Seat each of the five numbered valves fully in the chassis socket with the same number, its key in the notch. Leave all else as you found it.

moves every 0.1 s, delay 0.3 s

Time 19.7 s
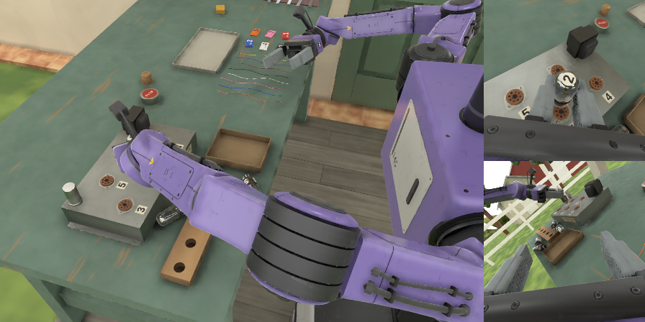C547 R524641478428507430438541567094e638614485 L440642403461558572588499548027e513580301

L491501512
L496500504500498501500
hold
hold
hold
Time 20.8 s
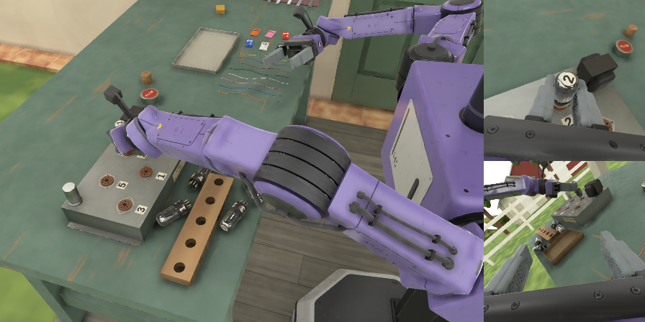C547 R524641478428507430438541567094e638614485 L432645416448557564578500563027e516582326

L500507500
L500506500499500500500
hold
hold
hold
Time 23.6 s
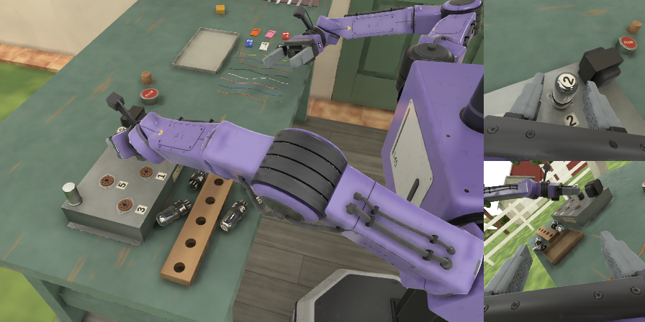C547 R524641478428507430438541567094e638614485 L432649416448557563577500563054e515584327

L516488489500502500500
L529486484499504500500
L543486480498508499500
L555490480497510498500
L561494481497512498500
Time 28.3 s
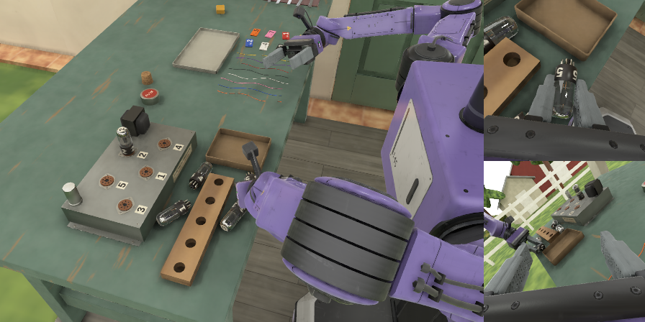C547 R523641478429507430438541567094e638614485 L505667394488569571599501516028e521569296

L494484499504516517500
L494485499504516517500
L494486499504516517500
L494487499504516517500
L494488499504516517500
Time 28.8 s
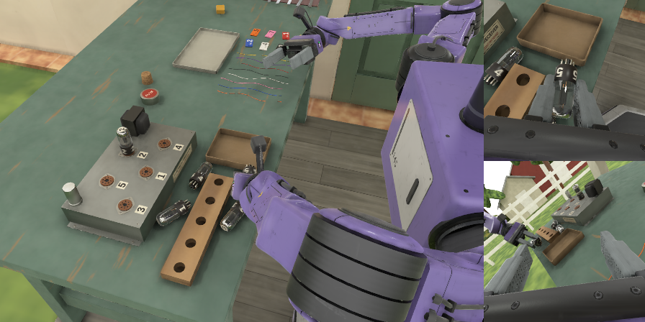C547 R524641478429507430438541567094e638614485 L503660393489563577598521497028e521571288

L495489499504516517500
L495490499504516517500
L495491499504516517500
L495493498504516517500
L495494498504516517500e496541477
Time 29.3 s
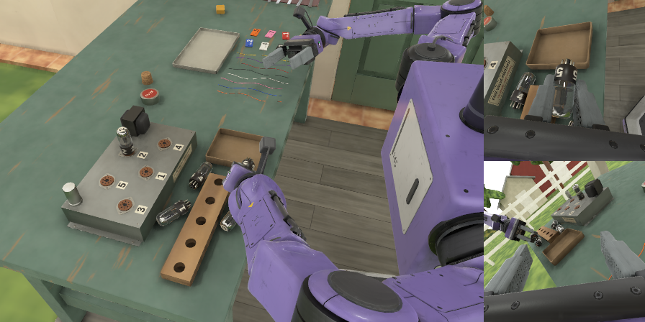C547 R524641478429507430438541567094e638614485 L500654393493556583585547476028e519580278

L495496498504516517500
L495497498504516517500
L495498498504516517500
L495499498504516517500
L496499498504516517500
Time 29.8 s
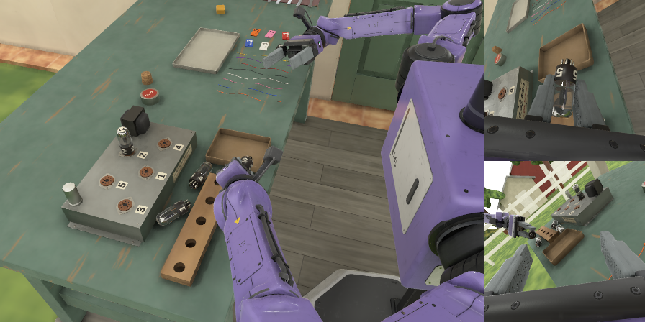C547 R524641478429507430438541567094e638614485 L498651393500550587562568461028e517595268

L496499498504516517500
L496499498504516517500
L496499498504516517500
L496499498504516517500
L495499498504516517500
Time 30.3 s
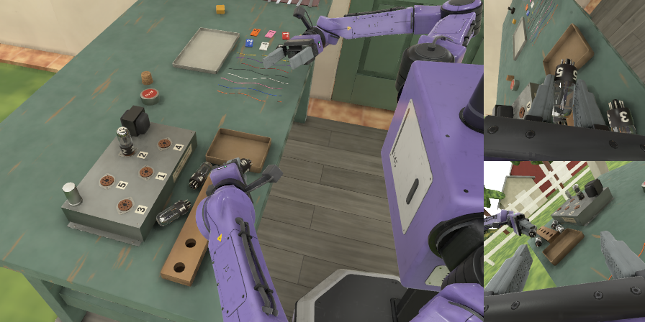C547 R524641478429507430438541567094e638614485 L496651392509546588531583454028e517610264

L496500498504516517500
L495500498504516517500
L496500498504516517500e497515507
L495499497504516517500
L496500497504516517500
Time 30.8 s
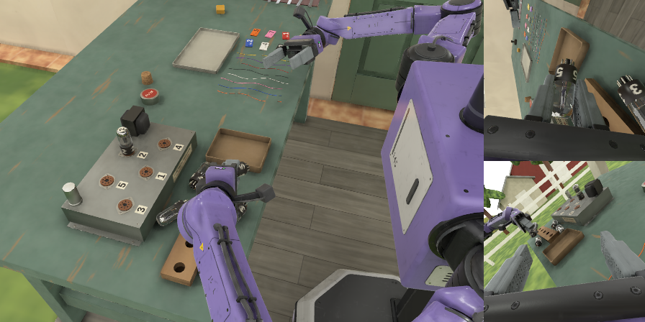C547 R524641478428507430438541567094e638614485 L494650391519544588496589455028e516618265

L495500497504516517500
L496500498504516517500
L495500497503516517500
L495500497503516517500
L495500497503516517500
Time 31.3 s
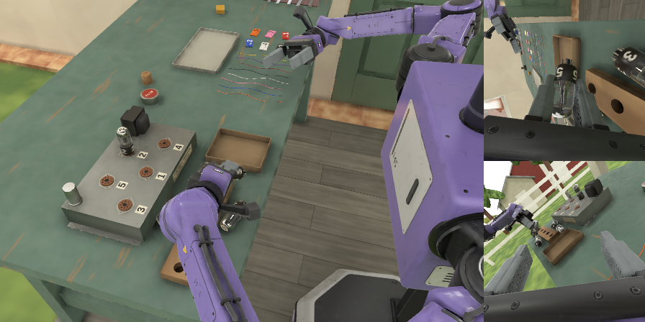C547 R524641478428507430438541567094e638614485 L492650389528545585463587466028e515623268

L495500497504516517500
L495500497504516517500e496506510
L495501497504516517500
L495501497504516517500
L495501497504516517500
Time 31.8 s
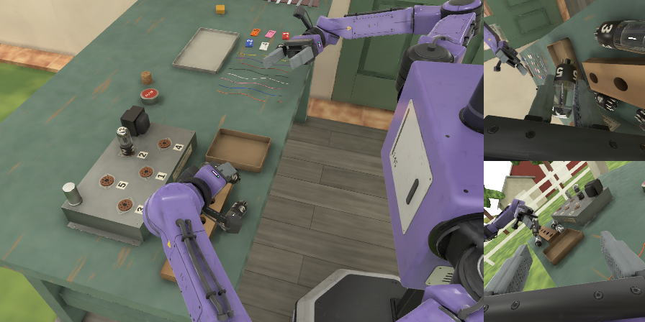C547 R524641478428507430438541567094e638614485 L490650388536549579435574483028e513624272

L495501497503516517500
L495502497503516517500
L494502497503516517500
L494503497504516517500
L493503497504516517500
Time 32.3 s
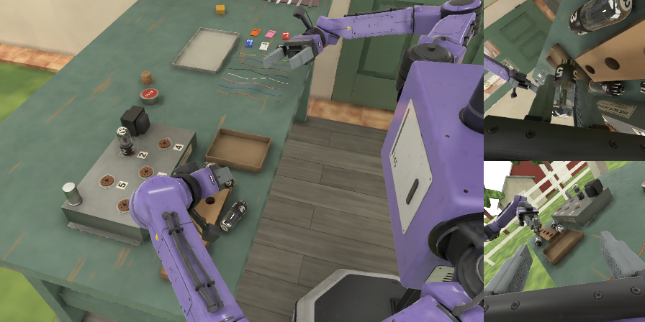C547 R524641478428507430438541567094e638614485 L488651387542555572417555506028e511626277

L494504497504516517500e498503508
L494504496504516518500e498504508
L494504496504516518500
L494504497503516517500
L494504497503515516500
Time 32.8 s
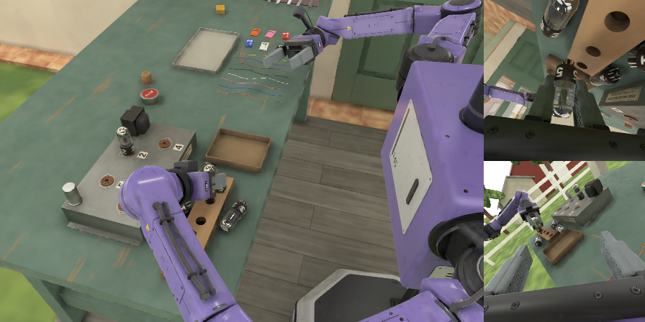C547 R524641478428507430438541567094e638614485 L485652385544563565410528533028e509626282

L494504498503513514500
L496503498503510511500
hold
L499501499500502503500
hold
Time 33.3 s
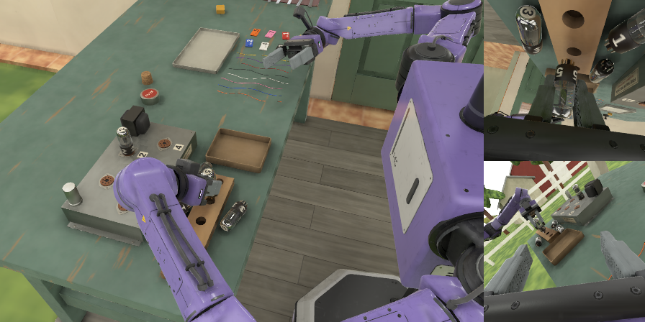C547 R523641478428507430438541567094e638614485 L482654384541570559416504554028e508626284

hold
hold
L500503500
L500507500501500500500
L500510500
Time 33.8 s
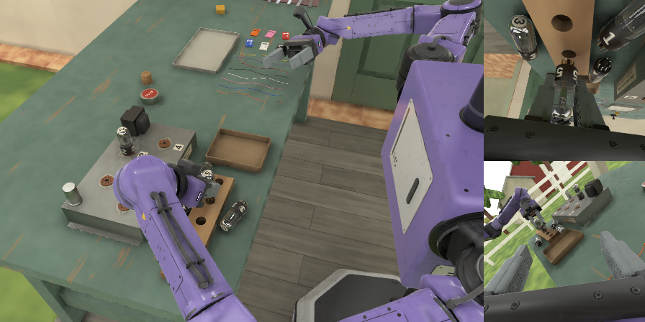C547 R524641478429507430438541567094e638614485 L482654384540571557418501557028e508626284

L500511500
L500511500
L500511500e501508501
L500508500
hold
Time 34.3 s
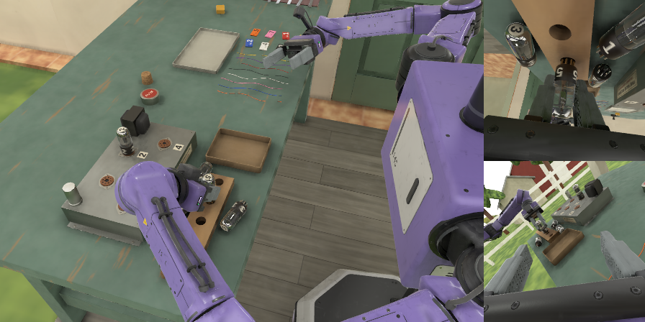C547 R523641478429507430438541567094e638614485 L482658384540571558418500557028e508627284

hold
L500501500500500500534
hold
hold
hold
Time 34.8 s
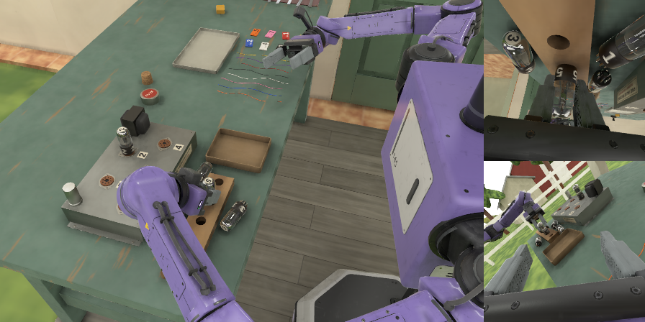C547 R524641478429507430438541567094e638614485 L482660384540571558418500557029e509629284

L500500500499500500500
L500499500498501502500
L500498500496501505500
L500497499493502509500
L500497499489503512500
L500496499487505515500
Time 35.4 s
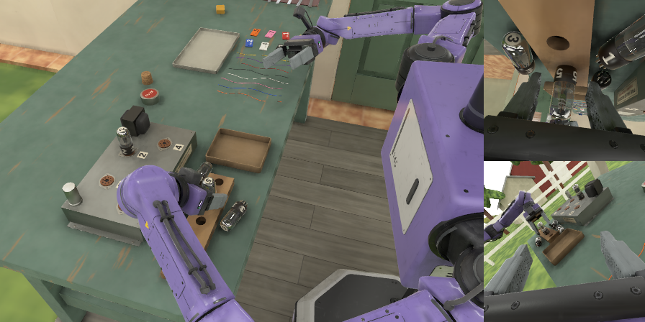C547 R523641478429507430438541567094e638614485 L482660384540572557418500557062e509629285

L500497499486505517500
L500497499485505517500e495481512
L500498499485505517500
L499499499485505517500
L499500499485505517500
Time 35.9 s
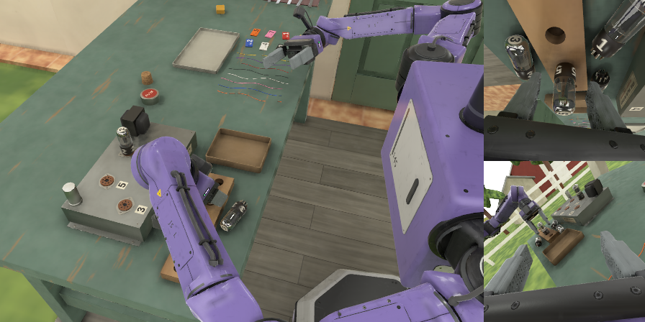C547 R523641478428507430438541567094e638614485 L482659383526587542422494562062e507622287

L499500498485505517500
L499500499485505517500
L499500499486505517500
L499500499486505517500e499484516
L499499499486505517500
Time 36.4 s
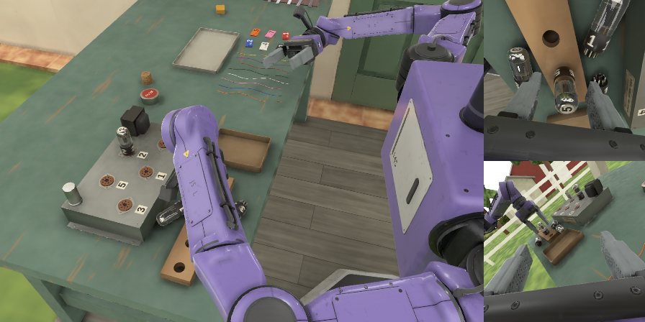C547 R523641478428507430438541567094e638614485 L481659383504598519429489570062e505614292

L498499499485505517500
L499498499485505518500e501484520
L499498499485505517500
L499498499485505517500
L499497500485504517500
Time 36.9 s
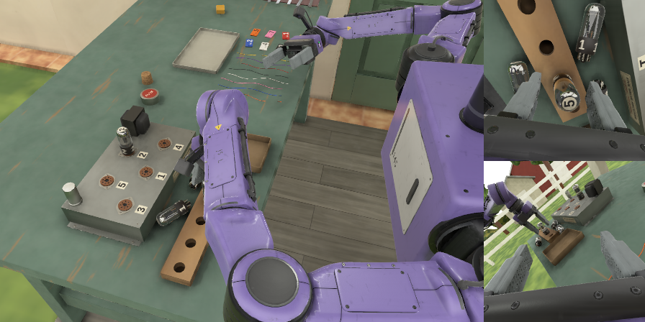C547 R523641477429507430438541567094e638614485 L481659382479598498438488578062e505606300

L499498500485505517500e504485525
L499498500486505517500
L499499500486505517500
L499500500486505517500e506491526
L499501501485505517500
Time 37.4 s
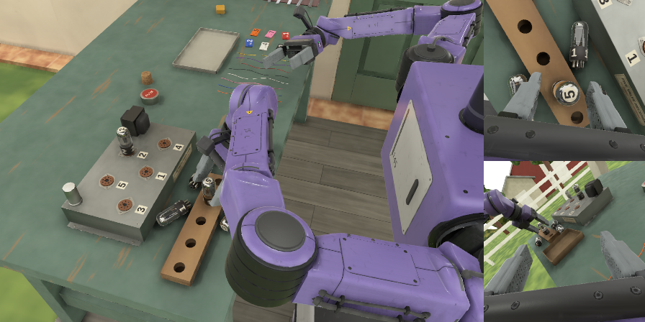C547 R524641478429507430438541567094e638614485 L480658382454586479447492584062e506599310

L500501501486505517500
L500501501488504514500
L500501500491503511500
L500501500494501506500
hold
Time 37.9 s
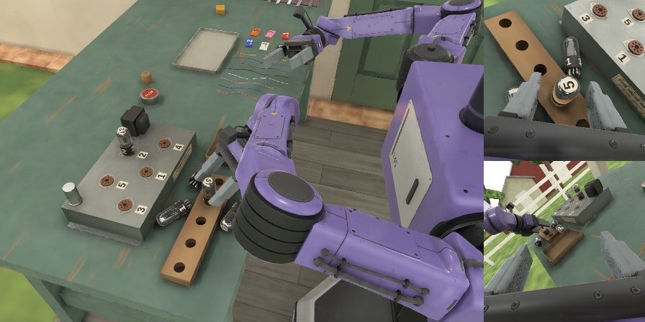C547 R523641478429507430438541567094e638614485 L480658382432565467455498589062e509594321

hold
hold
L500501500500500500460
L500501500500500500460
L500500500500500500460
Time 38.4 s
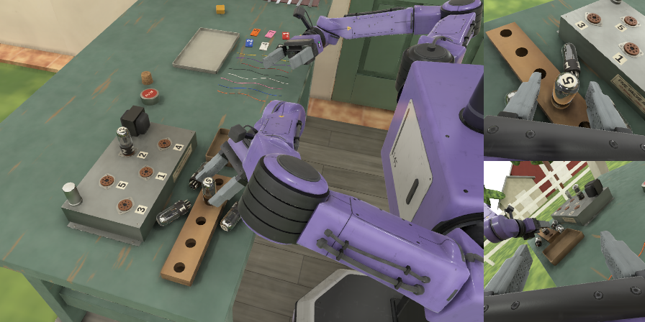C547 R524641478429507430438541567094e638614485 L480658383426557464456500590062e511593326

L500500500501500500490
L500499500501501500490
L500496500500500500490e498502496
L499492500e499499497
L495484501500502500500
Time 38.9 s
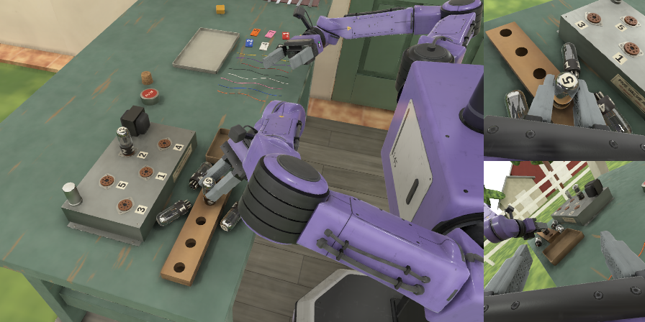C547 R524641478428507430438541567094e638614485 L480658383426557464456500590029e511593326

L487477502500505500500
L473472504500509500500
L459472505500513500500e490513472
L449475507500517500500e488521469
L444478508500519501500e489523469
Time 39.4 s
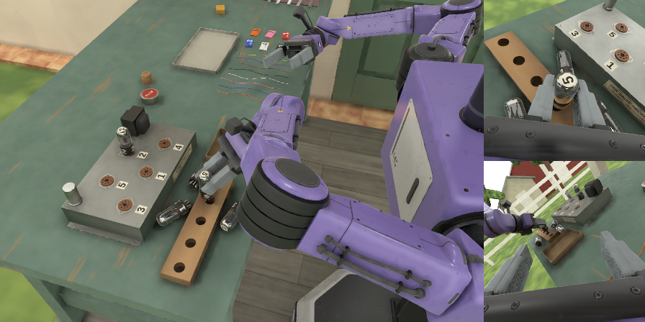C547 R524641478428507430438541567094e638614485 L476651383425558468461500592029e510592322

L443484509500520501500e492521473
L443490509501520501500e494518477
L443496509501521501500e496515480
L443498509501521501500e497514483
L444502509501521501500e497515489
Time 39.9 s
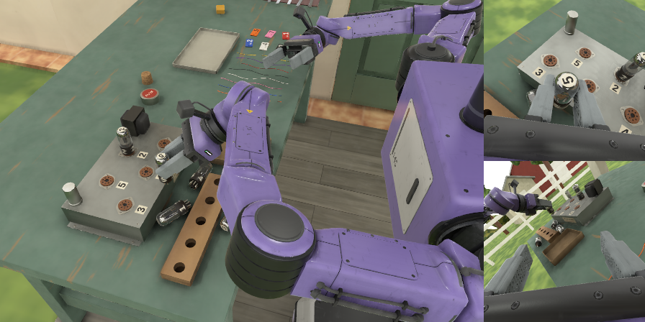C547 R524641478428507430438541567094e638614485 L455643387420558486484501599029e506599312

L447503509501520501500e498512493
L455506507501517501500e498510498
L465506506500513501490e499509501
L480504504500508501490
L492502502501504501490
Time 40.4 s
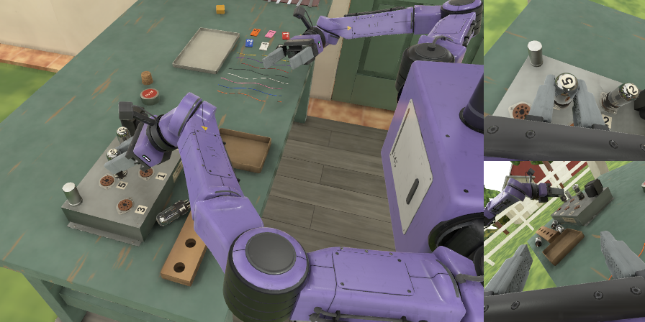C547 R523641478428507430438541567094e638614485 L430643391419558511513500599027e505605307

L499500501
hold
hold
hold
hold
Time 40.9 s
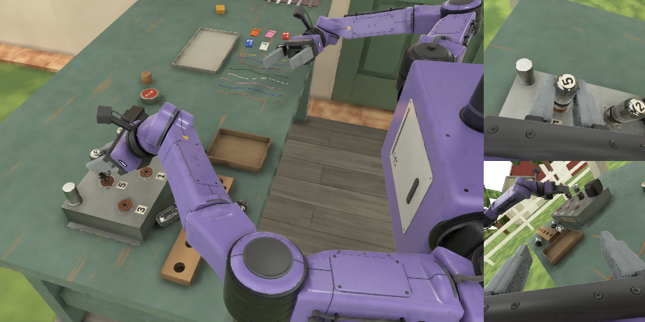C547 R524641478428507430438541567094e638614485 L423644392420557518522500597027e505608306

L500503501499502500500
L500506501499503500500
L500508501499503500500
L500508500
L500508500
L500509500
L500507500
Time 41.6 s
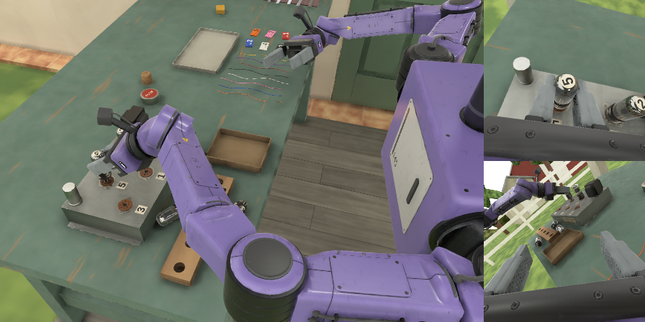C547 R523641478429507430438541567094e638614485 L423646392421557520525501597027e505608306

hold
hold
hold
L500509500499500498500
L500513500499500497500
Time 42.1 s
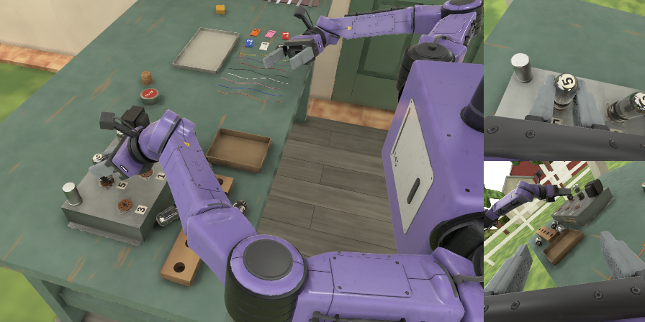C547 R524641478428507430438541567094e638614485 L424648392420557520525501597027e505609306

L500519500499501496500e499509503
L500523500499501495500
hold
L500520500
hold
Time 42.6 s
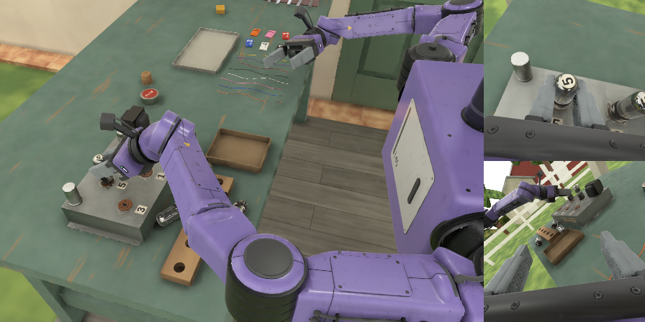C547 R524641477428507430438541567094e638614485 L423649392420557520525501597027e504610307

L500517500
L500511500499500497500
L500504500499500499500
L500500500
L500498501499501500500
hold
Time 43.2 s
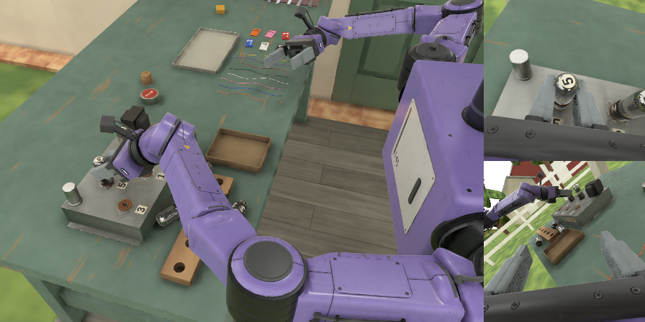C547 R524641477428507430438541567094e638614485 L423650392420557520525500597027e504610307

hold
L500498500
hold
hold
L500498500500500500519
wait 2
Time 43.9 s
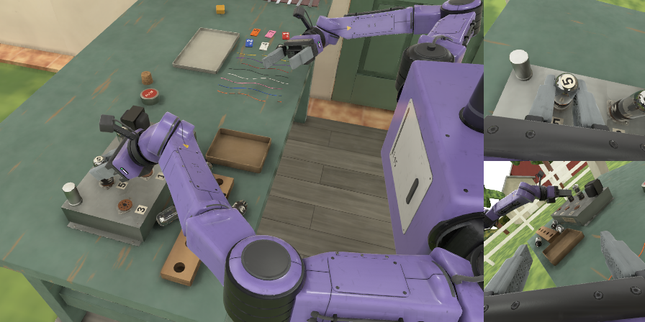C547 R523641478429507430438541567094e638614485 L423649392421558520525501597027e505609306

hold
L501499500
L502496499
L506491498e500498495
L511486496500498498500e501496492
L516484494501496494500
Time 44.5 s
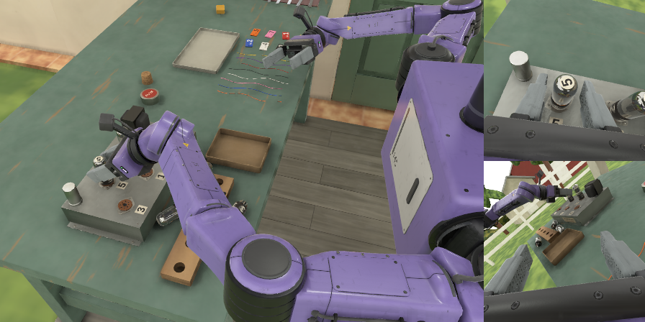C547 R524641478428507430438541567094e638614485 L423649392421558520525501597046e505609307

L520483492503492489500
L524485490503490485500
L526486490504488483500
L526490489503488482500
L524494490504487481500e502491501
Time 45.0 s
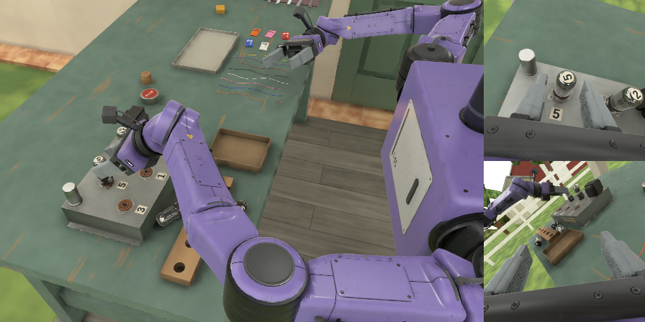C547 R523641478429507430438541567094e638614485 L428643390423562518521498598046e505606304

L521498490504487481489e501494504
L519502491504487481500e500497506
L518503492503487481500
L518504492503487482500
L518504492504487482500
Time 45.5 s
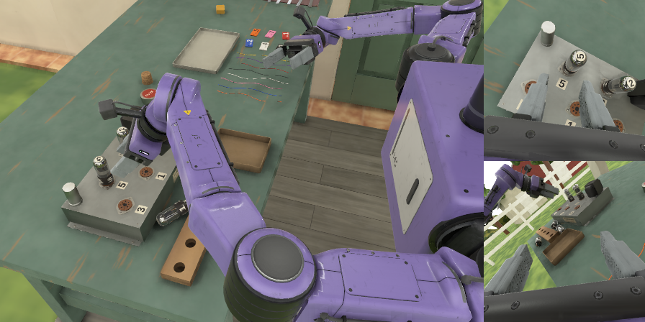C547 R524641478429507430438541567094e638614485 L439639386440579509501489599035e506601304

L518504492504487482500
L518505492504487481500
L518508493504488481500
L518513493504488482500e498505501
L518517493504488482500e498508498
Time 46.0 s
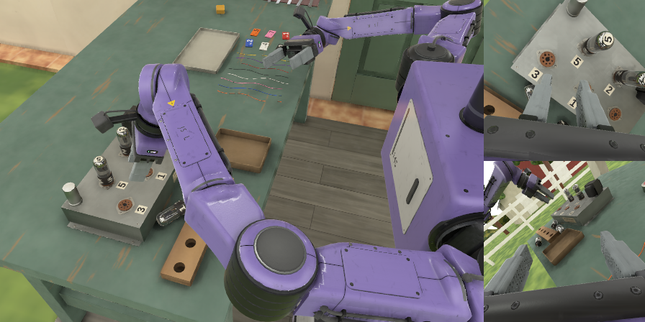C547 R524641478428507430438541567094e638614485 L447641382462592505478486597035e506599305

L518521492503487482500e498511497
L518524493503487482500
L518527493504487482500
L517528494504488482500
L515527494504489484500
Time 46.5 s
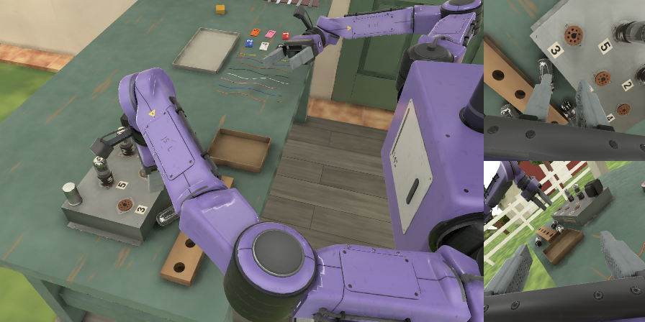C547 R524641478429507430438541567094e638614485 L455646379488599506457490590035e506600305

L513523495503491487500
L509516497502494491500
L505509499
hold
hold
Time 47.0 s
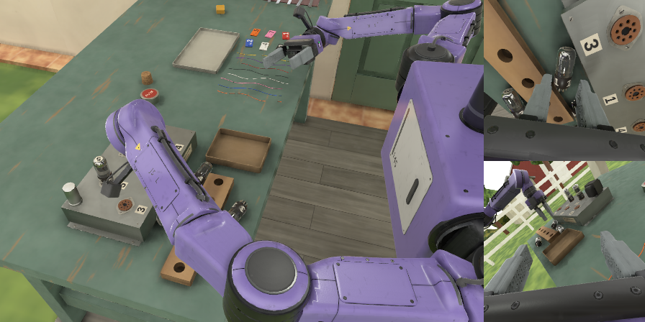C547 R523641478429507430438541567094e638614485 L462658376512599511440498580035e505606302

hold
L500501501504500503500
L501502502507500506500e501509480
L502503502510499509500
L502503502510499509500
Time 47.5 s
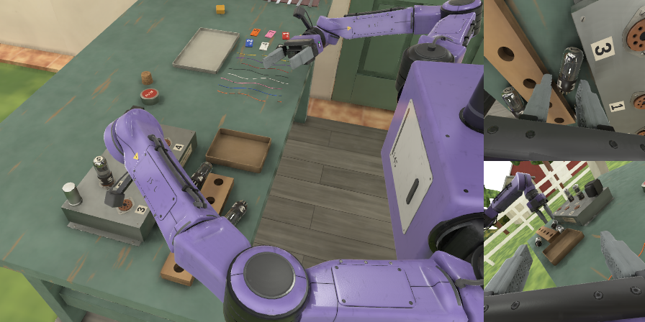C547 R524641478428507430438541567094e638614485 L463660376515598512438500578035e505607302

L501508502508499506500
L499513502
L498517503
L498518503
L499515502
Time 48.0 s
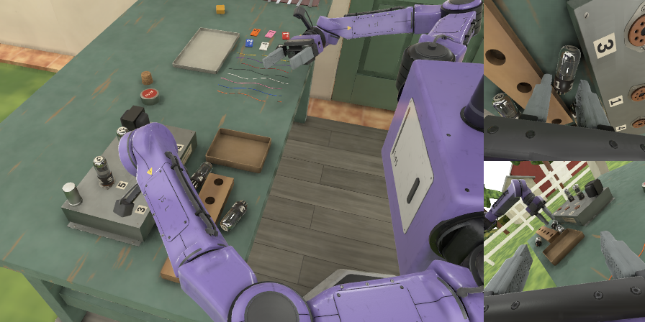C547 R524641477429507430438541567094e637614485 L464663377504597525438483577035e505612292

L500511501
L499506501
hold
hold
L500500500500500500465
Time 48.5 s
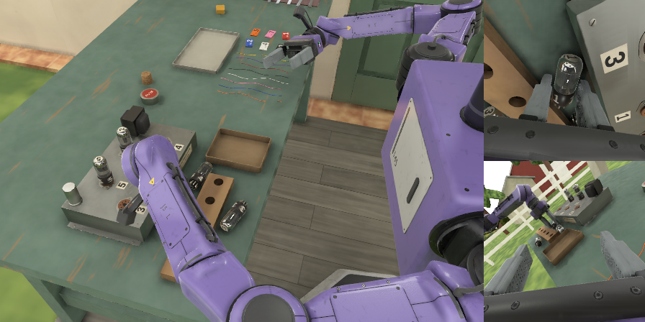C547 R524641478429507430438541567094e638614485 L463669378504597525438483577035e505614293

hold
hold
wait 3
L500495500
L500490500
L499481501499501502500
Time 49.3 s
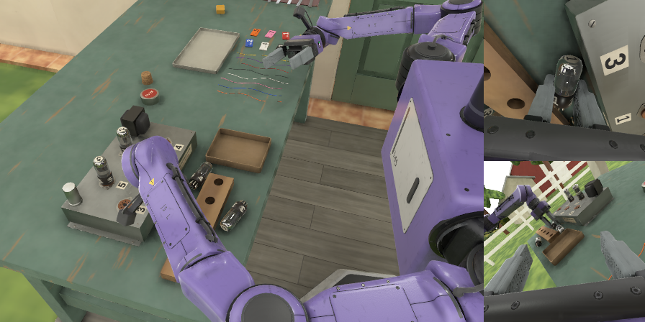C547 R524641478428507430438541567094e638614485 L463669378504597525438483577029e505615293

L498474501498501505500e500486502
L496468504495503510500e500483506
L493467506493504514500
L491466508491505518500
L489469508490505520500
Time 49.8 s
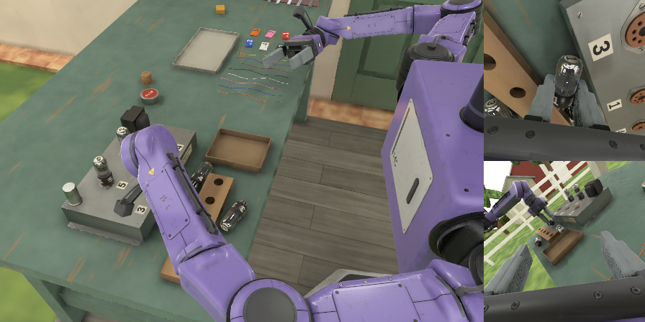C547 R523641478429507430438541567094e638614485 L463663378501597524439482577029e505611293

L489470509490505521500
L489471509490505521500
L489473509490505521500e503483513
L490476509490505521500e503485513
L489482509490505521500e502490514
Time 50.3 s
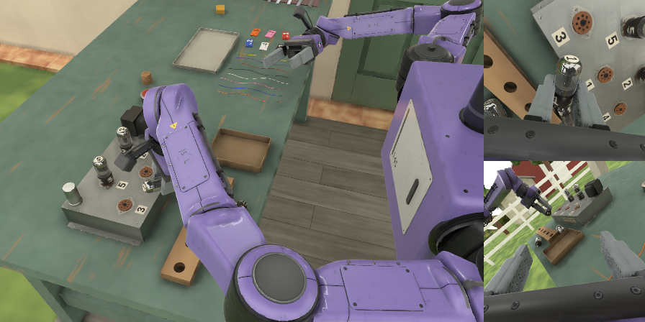C547 R524641478428507430438541567094e638614485 L458649382475596511451478584029e506601298

L490487509490505521500
L490491509490505521500
L490494509490505521500
L490495510490505521500
L490495510490505521500e501499514
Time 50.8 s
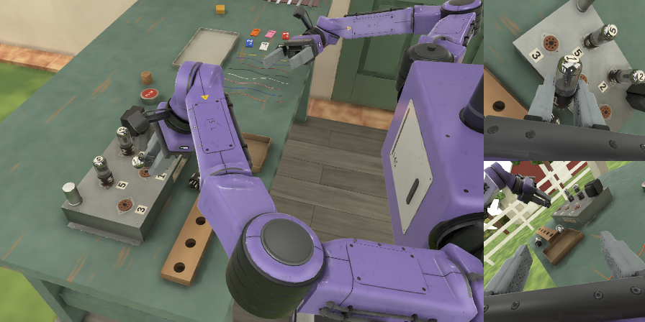C547 R523641478429507430438541567094e638614485 L454640386447585500465478591029e507595305

L491495511490506521500
L491497510490506521500
L492501511491505521500
L492505510491505521500
L492509511490505521500e500510518
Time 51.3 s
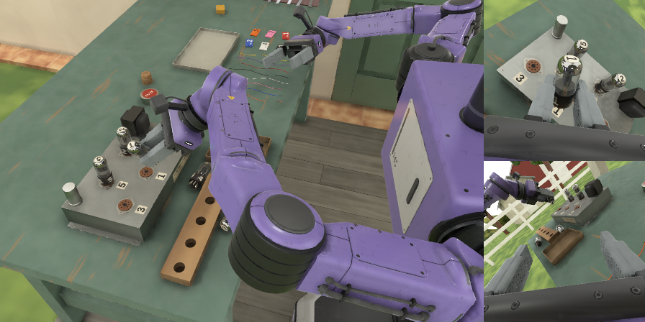C547 R524641478428507430438541567094e638614485 L449637390423563494479483596029e508593311

L492513511490505521500
L492516510490505520500
L494518510492505519500
L496517508493504514500
L498514505496503509500
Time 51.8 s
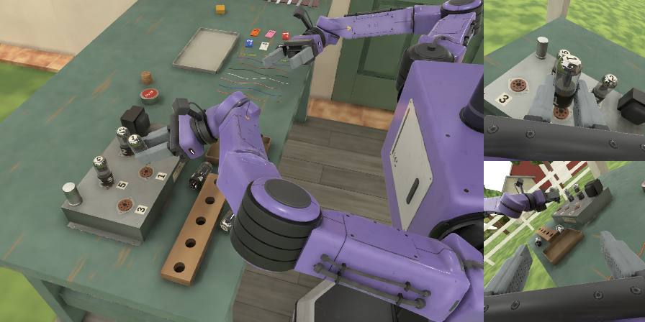C547 R524641478428507430438541567094e638614485 L446641395406534493491493599029e508595319

L499509502
hold
L500501500500500501500
hold
hold
